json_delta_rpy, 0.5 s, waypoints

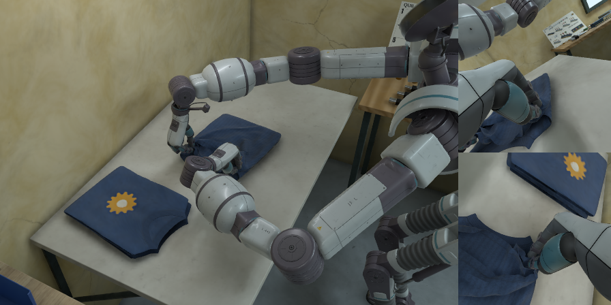R 870 158 860, -8 -49 -87, 26 83 -49, 0, tips 20 49 154, 30 67 155, 6 65 154. L 665 187 860, -7 -49 -87, 5 87 -50, 0, tips 21 -48 153, 30 -64 155, 5 -63 155. Base. Camera 153 1284 1989, 33 -68 -66, -90 -43 -1

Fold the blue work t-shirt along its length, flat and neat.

{"right": {"position": {"x": -4.1, "y": 0.7, "z": -2.0}, "rotation": {"roll": 0.1, "pitch": 0.1, "yaw": 0.0}, "thumb": {"thumb_x": 3.0, "thumb_y": 18.0, "thumb_z": -6.0}, "index": {"index_x": -1.0, "index_y": -11.0, "index_z": -4.0}, "middle": {"middle_x": 0.0, "middle_y": -4.0, "middle_z": -2.0}}, "left": {"position": {"x": 4.3, "y": -0.9, "z": -1.7}, "rotation": {"roll": 0.0, "pitch": -0.1, "yaw": 0.1}, "thumb": {"thumb_x": 2.0, "thumb_y": -15.0, "thumb_z": -5.0}, "index": {"index_x": 0.0, "index_y": 10.0, "index_z": -4.0}, "middle": {"middle_x": 1.0, "middle_y": 4.0, "middle_z": -3.0}}, "base": {"forward": 0.1, "left": 0.0, "turn_left": 0.0}}
